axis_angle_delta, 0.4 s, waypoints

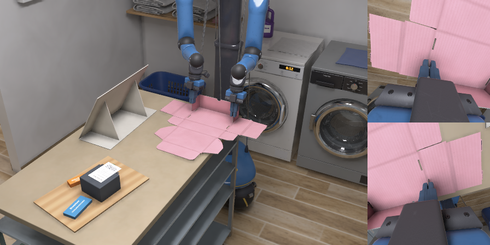R 450 -8 69, 16 -3 -99, -25 -97 -1, 2. L 489 235 62, 18 -1 -98, -7 -100 0, 6. Base. Camera 2318 763 1169, -78 -34 -52, -40 92 -1

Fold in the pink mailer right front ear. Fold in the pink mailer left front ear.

right position: -0.6 4.8 -0.5; rotation: -0.01 -0.04 1.00 44.5; gripper: 0.0
left position: -2.0 -4.2 0.1; rotation: -0.01 -0.02 -1.00 44.2; gripper: 0.0
base: 0.0 0.0 0.0
